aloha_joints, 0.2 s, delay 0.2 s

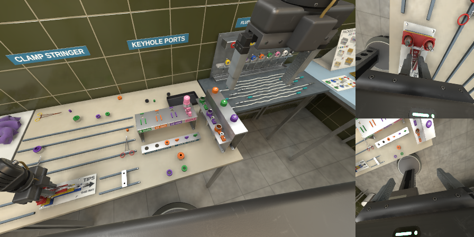R joints 146 34 -90 128 -84 56 -173, 327 -205 523, 0 0 -100, 0 -100 0, 110. L joints 87 79 -120 121 -61 -17 45, 314 482 68, 1 0 -100, 99 13 1, 18. Torso joints 824. Base. Camera 125 -10 692, 61 -9 -79, -14 -99 0
[1.518, 1.376, -2.099, 2.113, -1.061, -0.301, 0.791, 0.17, 2.544, 0.599, -1.566, 2.238, -1.469, 0.971, -3.016, 1.00, 0.824, 0.000, 0.000, 0.000]

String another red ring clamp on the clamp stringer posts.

[1.517, 1.375, -2.099, 2.112, -1.061, -0.300, 0.791, 0.31, 2.545, 0.599, -1.565, 2.239, -1.469, 0.971, -3.015, 1.00, 0.824, 0.000, 0.000, 0.000]
